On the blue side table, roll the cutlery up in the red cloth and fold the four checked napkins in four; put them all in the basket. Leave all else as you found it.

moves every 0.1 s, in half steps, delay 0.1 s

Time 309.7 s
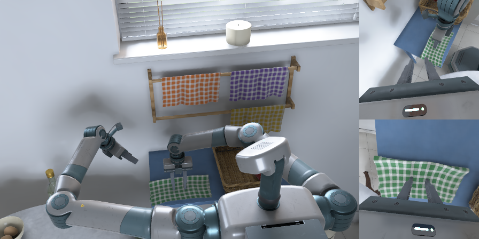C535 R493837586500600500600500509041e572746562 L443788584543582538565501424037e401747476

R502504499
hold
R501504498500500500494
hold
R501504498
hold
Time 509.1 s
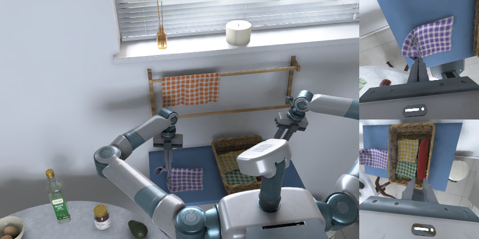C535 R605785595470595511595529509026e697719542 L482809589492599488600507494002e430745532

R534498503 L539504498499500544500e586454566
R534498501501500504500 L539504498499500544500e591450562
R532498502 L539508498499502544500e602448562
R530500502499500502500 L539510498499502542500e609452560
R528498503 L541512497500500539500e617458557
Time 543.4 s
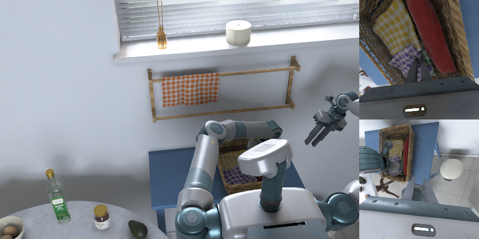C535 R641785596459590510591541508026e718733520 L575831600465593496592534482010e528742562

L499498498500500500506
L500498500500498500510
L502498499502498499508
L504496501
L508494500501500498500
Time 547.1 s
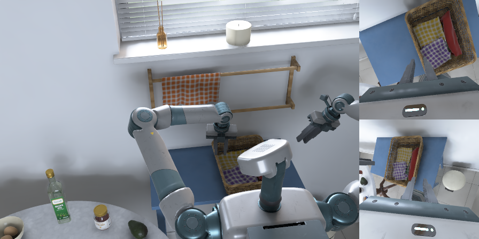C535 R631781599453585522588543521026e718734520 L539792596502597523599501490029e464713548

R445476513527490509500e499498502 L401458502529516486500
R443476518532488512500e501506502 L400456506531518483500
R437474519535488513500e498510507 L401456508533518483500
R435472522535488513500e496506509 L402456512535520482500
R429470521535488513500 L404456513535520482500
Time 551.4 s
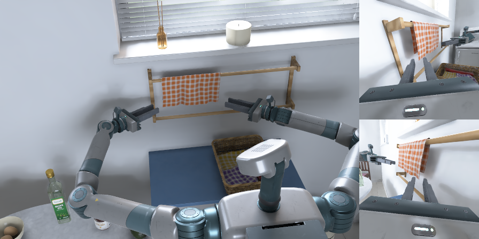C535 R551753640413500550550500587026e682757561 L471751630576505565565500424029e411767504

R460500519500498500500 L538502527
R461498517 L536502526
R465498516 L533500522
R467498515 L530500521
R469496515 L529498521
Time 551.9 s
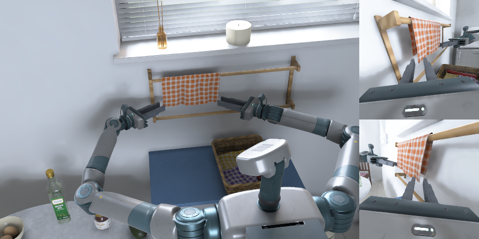C535 R542753644413500549549500587026e673756565 L478752636576505565565500424029e414769510

R475496513 L528498519
R480496510 L521498515
R489498507 L517498508
R494498502
hold
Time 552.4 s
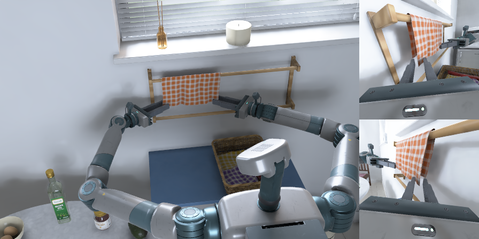C535 R538753647413500549549500587026e669756567 L481752639576505565565500424029e416769513

R501498498
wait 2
R498498501 L507496502499500502500
R493496504500502500473 L510496506499500502471
hold
R497498503 L507498502
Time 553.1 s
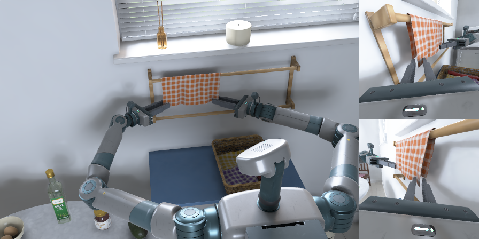C535 R537753647413500549549500587002e667756568 L483752640576506565565500424002e417768515

hold
R501498498 L503496497
hold
hold
hold
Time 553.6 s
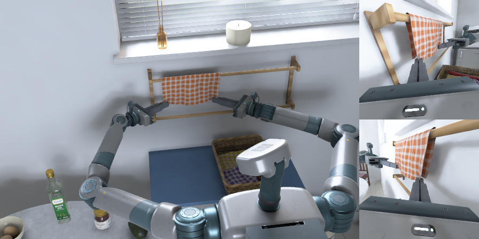C535 R536753648413500550550500587002e667756568 L483752640576506565565500424002e417768515

hold
hold
hold
hold
hold
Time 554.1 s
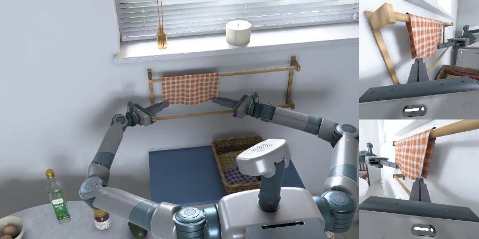C535 R536753648413500550550500587002e667756568 L483752640576506565565500424002e417768515

hold
hold
R503496479494500500500 L503496481494500500500
R506494459487500497500 L504494460485500500500
R506490432478500496500 L505490432477500500500e466456451
R508488415469500494500 L504486416469500500500
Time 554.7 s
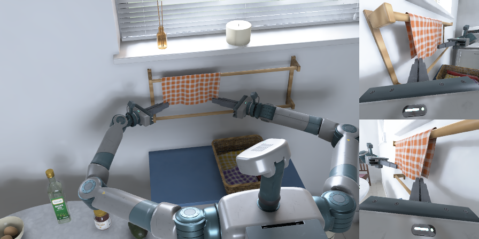C535 R537753644413503550550503587002e670755567 L483751637576509565565496424002e414765511

R506488407464500491500e531422483 L505488410465500501500
R505490410462500490500e524406483 L503490412463500502500
R503490418462498490500e516398483 L501490421461500502500
R502490425460498490500 L501490427461500500500
R503488433460500490500 L499488434461500500500
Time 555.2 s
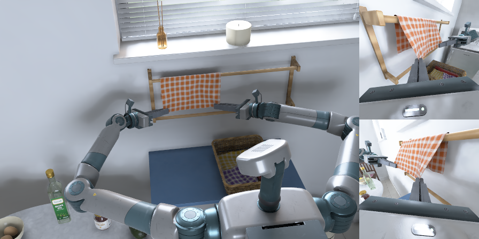C535 R537750628414518548551520584002e675743564 L483750621575523562566480428002e408755500

R501488435460500490500 L500488438461498502500
R500488440462500490500 L499486442461498502500
R501486442462500490500 L499484444461498502500
R501486444462500490500e486436487 L498486447459500501500
R501486444460500490500 L498486447459500501500
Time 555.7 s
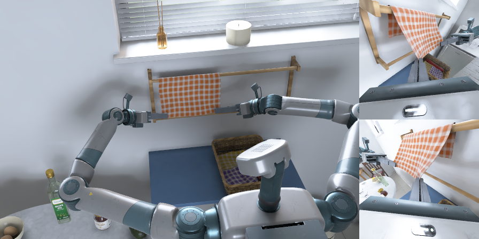C535 R537748615416537540553540575002e675726561 L482747608574540554567461437002e406747495

R499488444460500490500 L498486447459500503500e506464507
R499486442460500490500 L498488445461500502500
R498488438460500490500 L497488443461498502500
R499488436460500490500 L496490441461498500500
R499488434460500490500 L495488437461498502500
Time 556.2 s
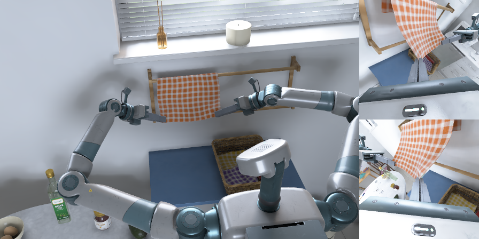C535 R537746604419553527557555561002e672717559 L481745597573555540568445451002e407741495

R499490434462500490500e480480501 L497490435461500502500
R498490432462500490500e480480501 L496488433461500502500
R497490428462500490500e480480501 L496490433459500501500
R495490429460500490500e477488506 L494490431461500500500
R495490429460500490500e477490506 L492492432461500500500
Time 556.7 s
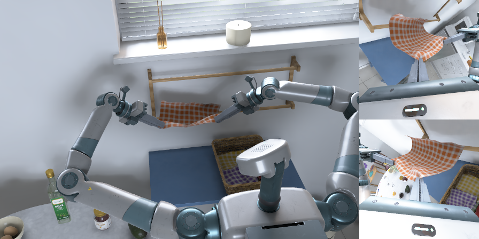C535 R536744590424564511562566543002e669712559 L479743584572565524569434470002e407737495

R493492429461500492500e473490507 L489494430461500502500
R491494428462500491500e473494509 L488496431461498502500
R486502427465500493500e473496509 L485500428463500502500
R480510427469500492500 L478508427467500501500
R471524423473500493500 L469524423471500502500
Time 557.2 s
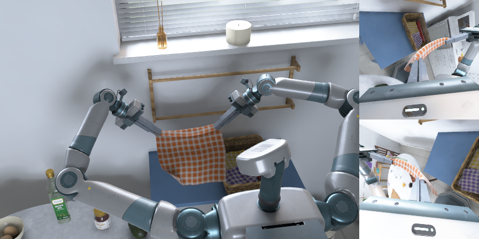C535 R534743574429569491567571522002e663709560 L476743568572570504570429491002e407735492

R465536423476500494500 L463536423475500500500
R461548426476500494500 L459548426477500500500
R461554434478500496500 L459554434477500500500
R467560447484500496500 L465560447484500500500
R472564458491500498500e469516517 L470564458490500503500
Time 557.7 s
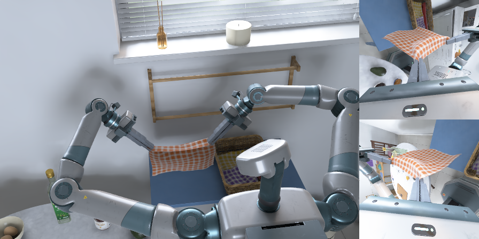C535 R525752559432570478570571509002e655711564 L468752554572569492570428504002e403740482

R476570465e473516514 L474570466
R477574469e473516514 L475576469e490522455
R479582475e473522516 L478584473
R482586480e474526517 L482586478
R488576485e478526516 L486574485
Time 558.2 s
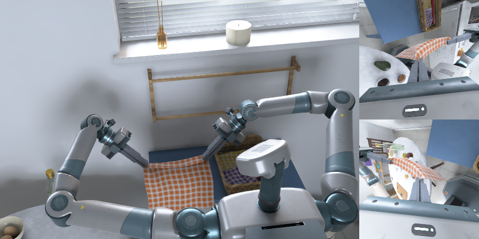C535 R520766553432570477570571507002e651713566 L463766547571569490570429506002e401745474

R492558492e483522513 L492556492
R497532495 L497530497
hold
hold
hold
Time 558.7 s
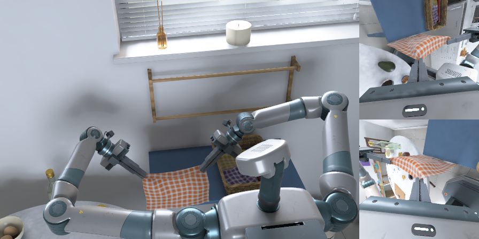C535 R518778551432570477570571507002e648717568 L460777546571570490570429506002e400748470

hold
hold
hold
hold
hold
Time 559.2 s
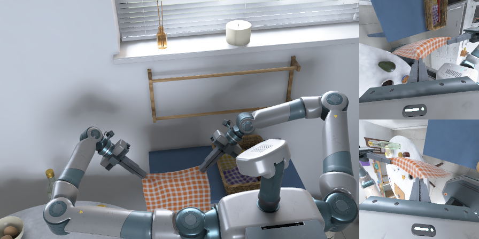C535 R518778551432570477570571507002e648717568 L460777546571570490570429506002e400748470

hold
hold
hold
hold
hold
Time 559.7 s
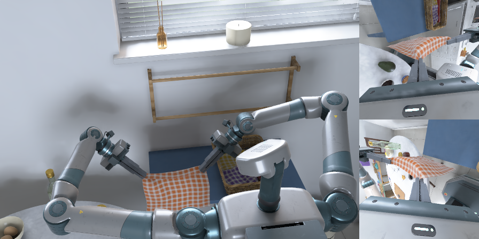C535 R518778551432570477570571507002e648717568 L460777546571570490570429506002e400748470

hold
hold
hold
hold
hold
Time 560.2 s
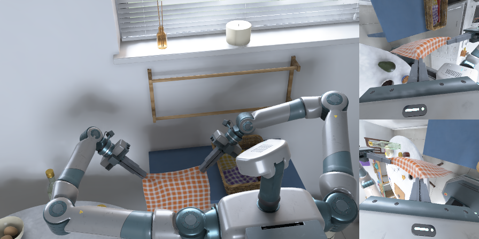C535 R518778551432570477570571507002e648717568 L460777546571570490570429506002e400748470

hold
hold
hold
hold
hold
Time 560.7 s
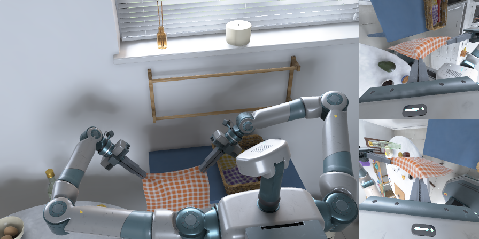C535 R518778551432570477570571507002e648717568 L460777546571570490570429506002e400748470

hold
hold
R502508499 L499510498
R501520502498500501500 L496522499498500501500
R498536507 L491536505
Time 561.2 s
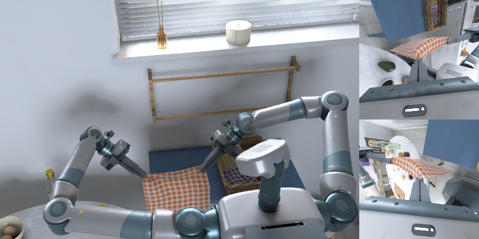C535 R518778551432570477570571507002e647717568 L460778546571570490570429506002e400748470

R497544513 L491544511
R497544521 L491544521
R500540529 L495540528
R500534539 L496534538
R500532548e493542512 L496532547
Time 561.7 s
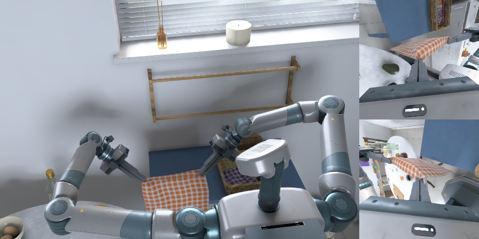C535 R517787556432569476570571507002e647726571 L458787550571569489570429507002e400749474

R500528554e492538510 L494528553
R499522556e492540510 L494522555
R499516556502502499500e492534508 L494514555502498501500
R498508554e489524507 L496508553502496501500
R498506554504504499500e489516505 L496506553504494501500
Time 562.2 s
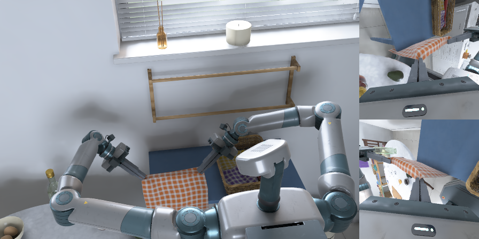C535 R516793567432569476570571507002e645733573 L457793561571569489570429507002e402750484

R499504556504506501500 L496504555
R497504557506506500500 L495504557504496501500
R497502559 L495502559504496501500
R497500559504504501500 L495500557505494503500
R497500559504506501500 L495500557505494503500
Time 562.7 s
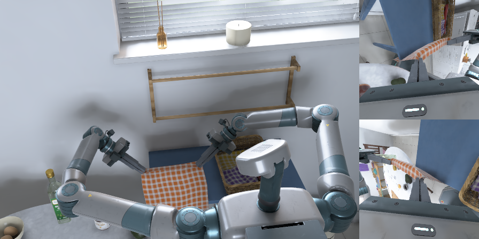C535 R515794579431570480570571507002e644737574 L456794573572570493570429507002e405750493

R497500557506506500500 L494500555507494502500
R499502556508508500500e484502502 L495500557507494502500e515496541
R499500558508508500500e484500502 L495500557509492502500e515494540
R499500558508508500500e484498502 L495500557509492502500
R499500558508508500500 L494500555509492502500
